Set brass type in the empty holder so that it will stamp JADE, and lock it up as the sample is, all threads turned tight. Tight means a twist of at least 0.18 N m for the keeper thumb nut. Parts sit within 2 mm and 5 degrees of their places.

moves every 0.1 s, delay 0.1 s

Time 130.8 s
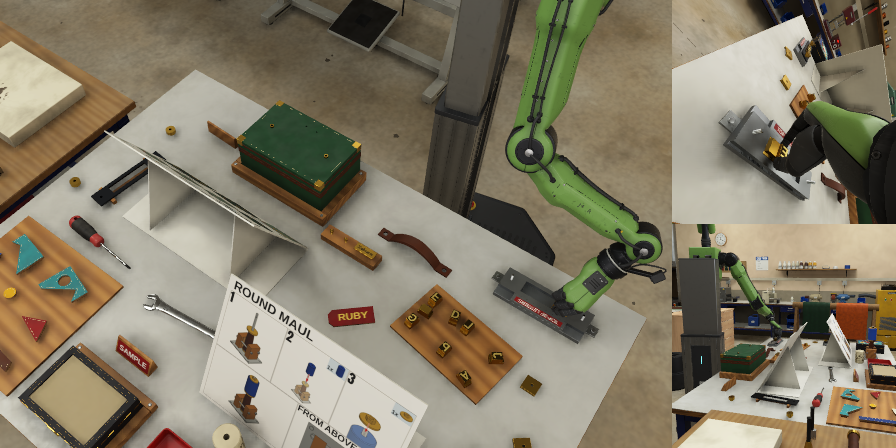C555 R616825427471591531434505425008t515532624i515564625m506545563r490542556e592751473

hold
R500500500t500506498i501494498
Rt500499500i500499500
Rt500498500i500502500
R501500500t500498500i500503500
Rt500497500i500504500
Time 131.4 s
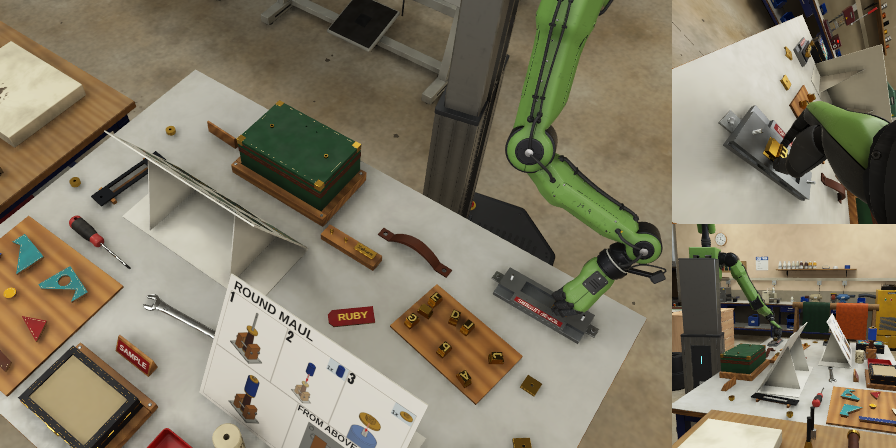C555 R616825426471591531434505425010t515530625i515565625m506545563r490542556e592751473

Rt500494500i500504500m500500502r500499502
Rt500495500i500504500m500499506r500499505
Rt500497500m500498508r500497506
Ri500503500m500499508r500498506
Rm500499504r500499505
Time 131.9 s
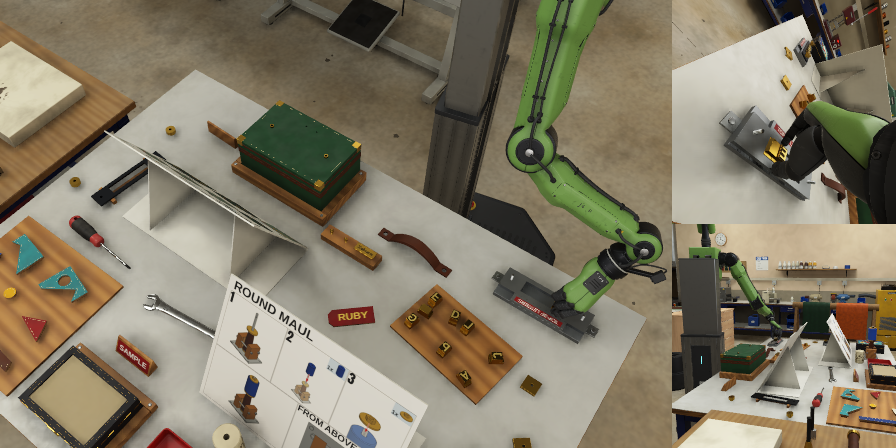C555 R616825426471591531434505425018t515525625i515570625m506544568r490541560e592751472

R500497500t500499500i500503500m500500502
R500492500499500501500m500500502r500501502
R500485500499499501500i500499500
R500479501499499502500i500497500r500500501
R489478497495498502500
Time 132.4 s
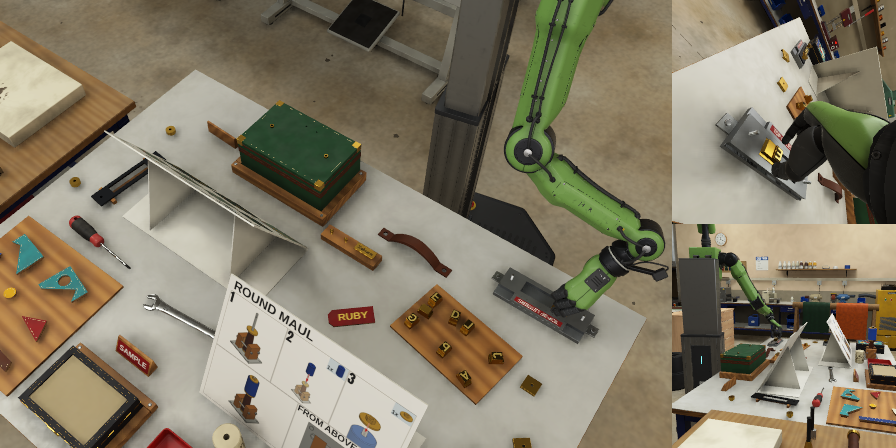C555 R616820426470591530434503425019t514524625i515573625m507543574r490540566e589750472

R467483489488496501500
R456489486486494500500
R461494488489495499500
R476497493493497499500
R491499497
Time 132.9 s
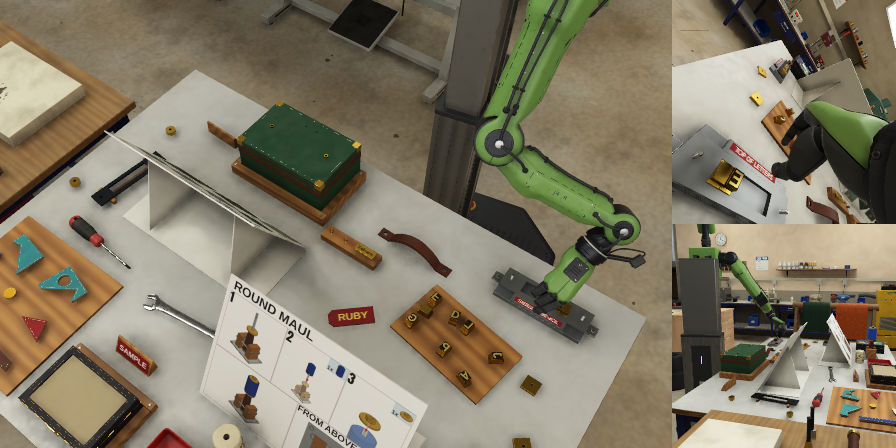C555 R601814421467594511440489421018t514524625i515571625m507543574r490540566e572743470

hold
hold
hold
hold
hold
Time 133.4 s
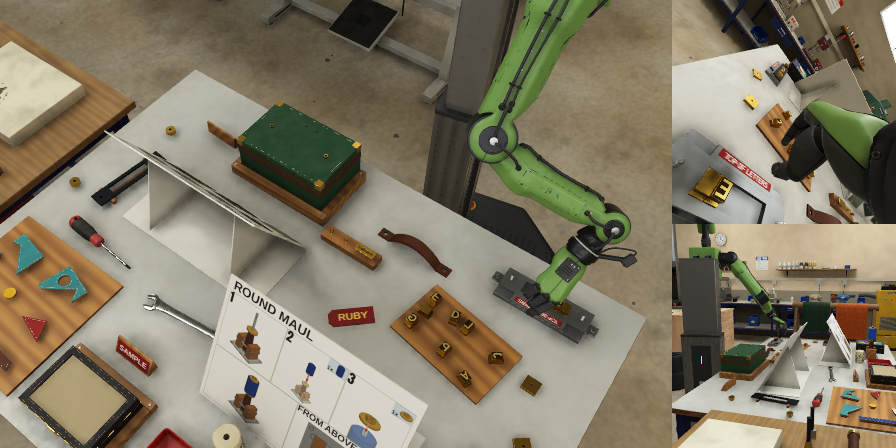C555 R598814420468594509441487421018t514524625i515571625m507543574r490540566e570741470

R499500501
hold
hold
hold
R500499500
R500496500e501497500
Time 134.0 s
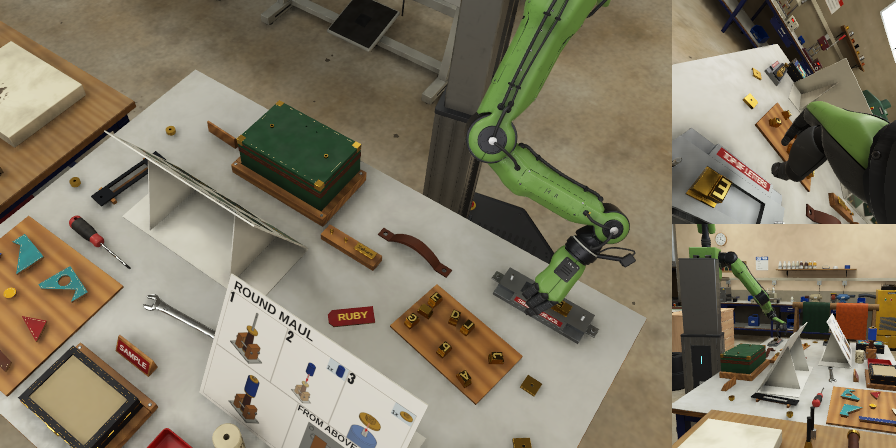C555 R598814420467594509441487421018t514524625i515571625m507543574r490540566e570741470

R500495500
hold
hold
hold
R487502500497497498500
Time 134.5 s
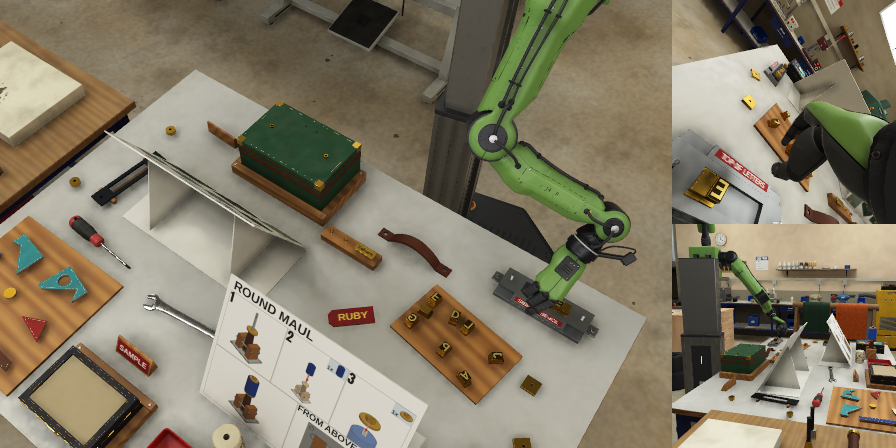C555 R598812420467594509441487421018t514524625i515571625m507543574r490540566e570740470

R471503500494493496500
R454503501492490493500
R443502501493489490500
R439501502496490489500
R442501502501492488500
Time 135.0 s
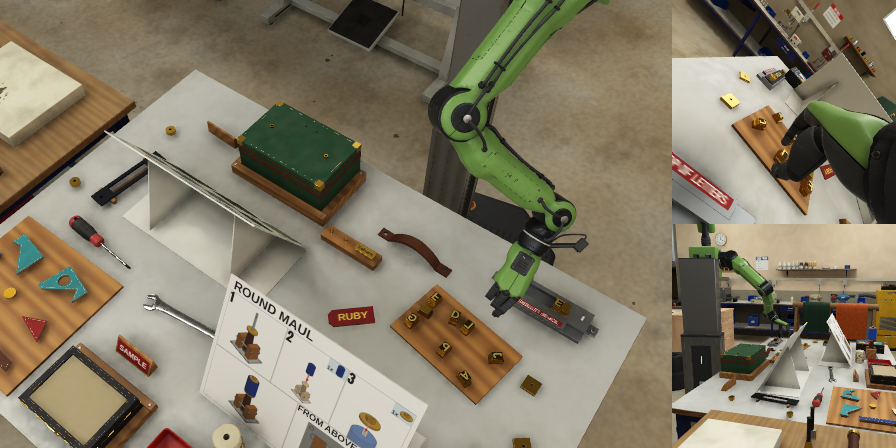C555 R577814420478597494451484414018t514524625i515571625m507543574r490540566e552725469

R452508503504496489500
R463516504506500490500
R475517504505501492500
R484513504503501495500
R492507503
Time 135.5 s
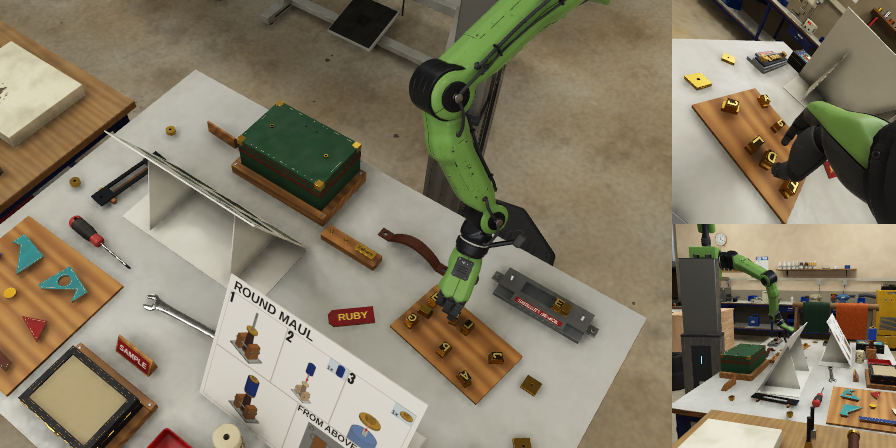C555 R557820422496600500454498411018t514524625i515571625m507543574r490540566e543708466

R498502501501500499500
hold
hold
hold
hold
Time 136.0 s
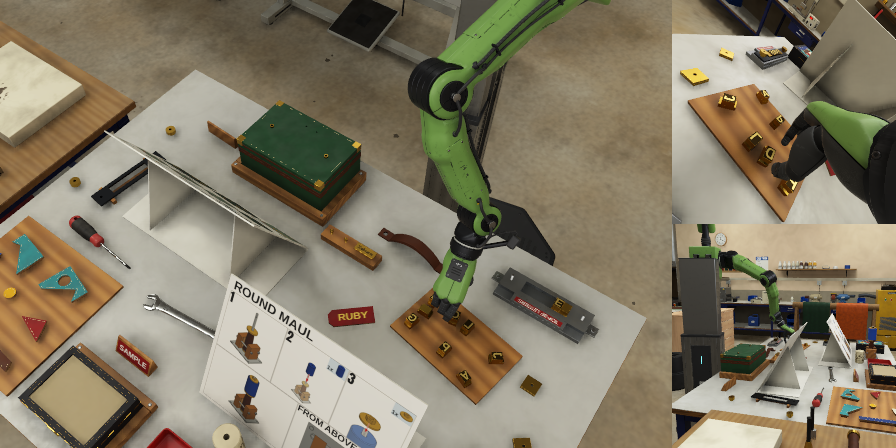C555 R556821422498600501453500412018t514524625i515571625m507543574r490540566e542708467

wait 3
R501500500
hold
hold
R506503497499500501500
R511506495499499501500
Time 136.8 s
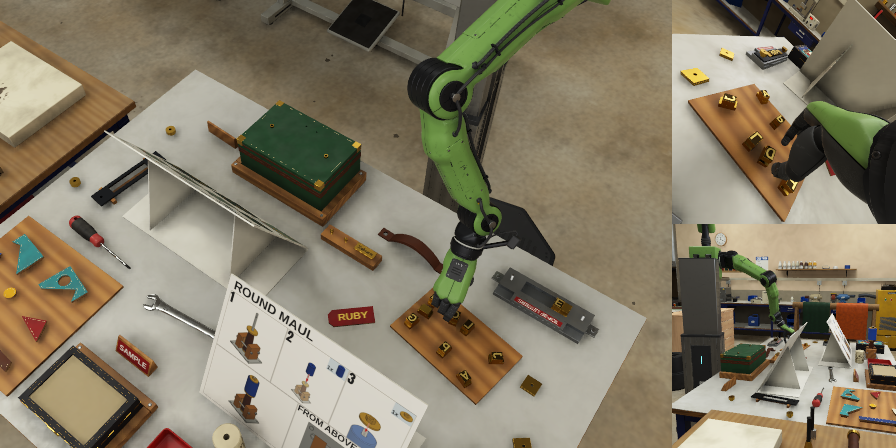C555 R557821422498600501453500412018t514524625i515571625m507543574r490540566e542708468

R509510496
R503512498501500500500t501505500i500496500
R501509500t501506500
R500505500i500495500
R500502500t500505500i500495500
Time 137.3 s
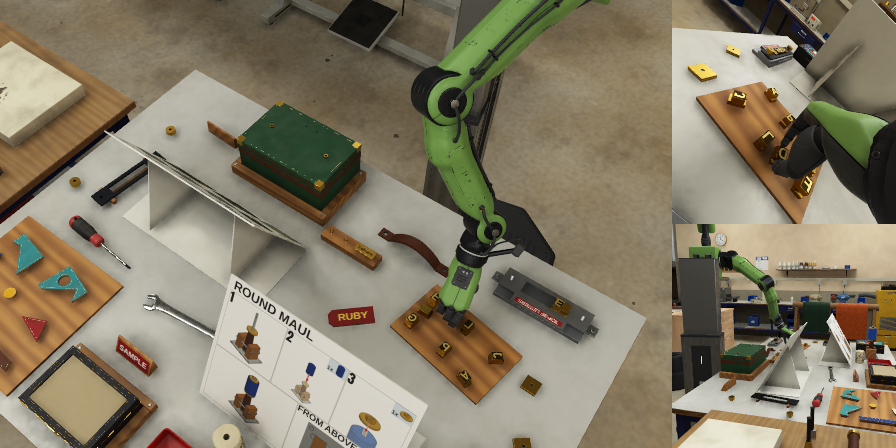C555 R560826421497600501454499411012t515528625i515568625m507543574r490540566e544716471

R500501500t500504500
Rt500502500i500495500
Rt500503499i500497499
Rt501507498i501493498m500500498r500500498
R500496500t501512496i502490496m500500497r500500497
R500491500i502490497m500500497
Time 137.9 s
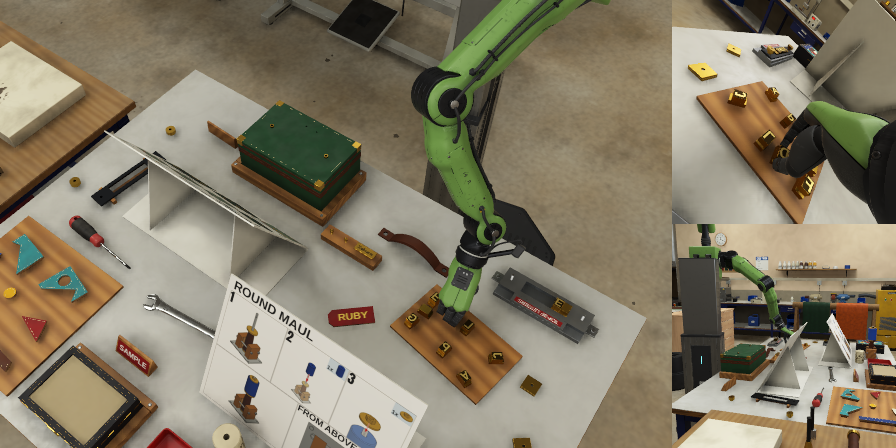C555 R559826421497600501454499411008t515531624i515564625m507543573r490540564e544716471

R500482500499499500500t501512497i502489497m500500497r500500497
R503475501498499501500i501489497m500500497r500500497
R515472503496500504500m500500497
R529474505494501506500m500500497r500500497
R542481508495502505500
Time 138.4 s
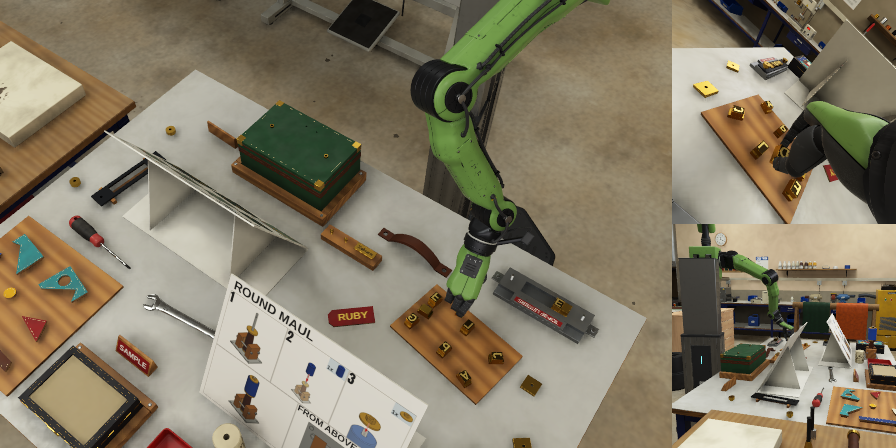C555 R565814421492600495454492411007t515532624i515564625m507543568r490540560e544706463

R549489510496504502500m500500497r500501497
R551495511498505500500
R551497511500505498500m500500497r500501498
R551497511501505497500
R551496510502506497500
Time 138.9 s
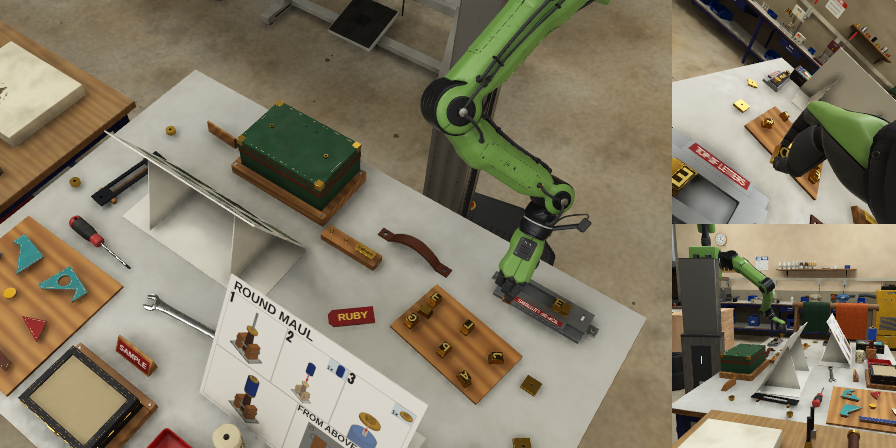C555 R589810426491599493448489415007t515532624i515564625m507544564r490541557e548720468

R546496510503505498500m500501499r500501499
R540496509503504498500
R529497506503503498500
R519497504502502499500
R509499502501501499500
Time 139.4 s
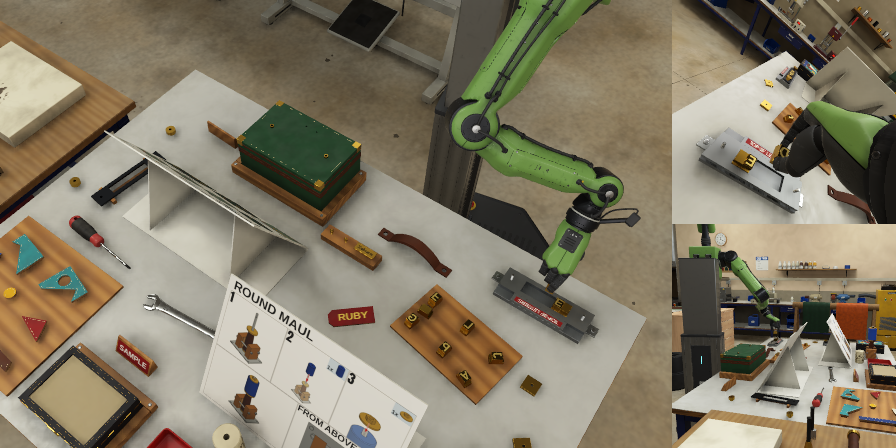C555 R610808430495600498441495420007t515532624i515564625m507544563r490542556e560736474

R503500501
hold
hold
R500502500
R500509500e501509500
R500517501e501518500
